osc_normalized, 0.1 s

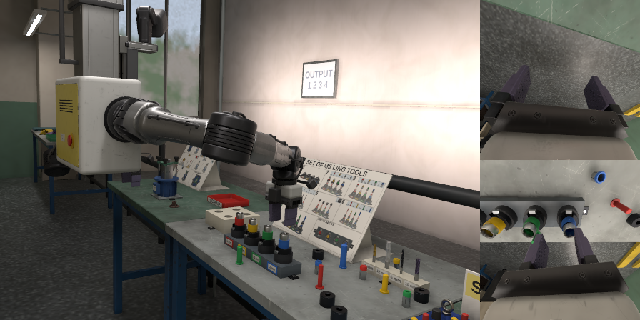R 376 -468 147, 1 0 -100, 9 -100 0, 46. L 258 370 119, 0 0 -100, 0 -100 0, 94. Base. Camera -394 -1295 458, 59 80 -13, 81 -59 4

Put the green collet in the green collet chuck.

[0.000, 0.000, 0.000, 0.000, 0.000, 0.000, 0.01, 0.000, 0.000, 0.000, 0.000, 0.000, 0.000, -1.00, -0.010, -0.161, 0.003]
